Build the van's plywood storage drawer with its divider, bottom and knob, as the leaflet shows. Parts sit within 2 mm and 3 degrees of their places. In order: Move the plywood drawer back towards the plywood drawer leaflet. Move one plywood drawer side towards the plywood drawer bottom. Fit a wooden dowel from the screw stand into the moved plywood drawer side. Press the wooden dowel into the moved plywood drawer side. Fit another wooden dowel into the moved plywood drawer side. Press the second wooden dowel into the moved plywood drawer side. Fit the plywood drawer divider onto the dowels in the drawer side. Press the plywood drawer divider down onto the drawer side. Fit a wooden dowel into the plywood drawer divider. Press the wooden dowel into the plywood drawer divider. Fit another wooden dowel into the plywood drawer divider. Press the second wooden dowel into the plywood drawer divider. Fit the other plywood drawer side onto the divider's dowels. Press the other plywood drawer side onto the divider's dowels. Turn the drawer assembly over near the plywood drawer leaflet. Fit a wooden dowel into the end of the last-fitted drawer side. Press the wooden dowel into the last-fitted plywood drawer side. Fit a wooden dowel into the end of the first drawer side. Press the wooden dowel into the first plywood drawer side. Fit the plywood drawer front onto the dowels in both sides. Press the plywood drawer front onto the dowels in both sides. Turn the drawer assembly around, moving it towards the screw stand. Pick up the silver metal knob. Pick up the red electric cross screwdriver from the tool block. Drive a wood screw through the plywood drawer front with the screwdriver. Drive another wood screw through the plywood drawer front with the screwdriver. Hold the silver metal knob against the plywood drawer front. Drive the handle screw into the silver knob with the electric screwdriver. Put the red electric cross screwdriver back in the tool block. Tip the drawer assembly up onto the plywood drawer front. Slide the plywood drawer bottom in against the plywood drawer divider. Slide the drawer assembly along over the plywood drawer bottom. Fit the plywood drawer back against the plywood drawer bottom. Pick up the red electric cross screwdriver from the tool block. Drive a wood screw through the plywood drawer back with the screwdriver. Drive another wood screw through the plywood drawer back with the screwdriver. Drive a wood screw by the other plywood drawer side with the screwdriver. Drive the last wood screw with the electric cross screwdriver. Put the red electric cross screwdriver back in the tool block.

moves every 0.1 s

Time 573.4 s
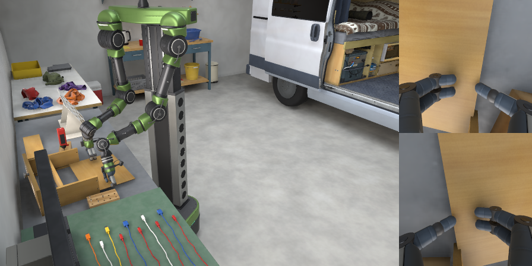C526 R330759690507599489556487418029t500476629i512523631m488523631e381672750 L378758621492599511556514419030t500524629i512477630m488477630e442668669

R491497487 L485498498
R497498490
L494498504
R502498494
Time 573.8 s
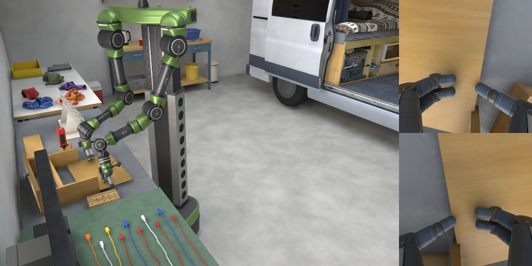C526 R327758688507599489556487418029t500476629i512523631m488523631e380673747 L375758619492599511556514418030t500524630i512477630m488477630e438666667

hold
hold
R500498498 L499499501
R497497502 L502498497
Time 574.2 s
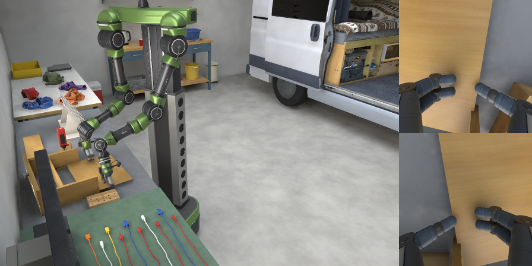C526 R327758689507599489556487419027t500478629i512523631m488523631e380673747 L375758619492599511556514418028t500522629i512477630m488477630e438666667

R496493505t500517491 L504493495
R496487505 L504486496t500486493
R498479502t500510494 L502475498t500490494
R500476501t500504497 L501465500t500496497
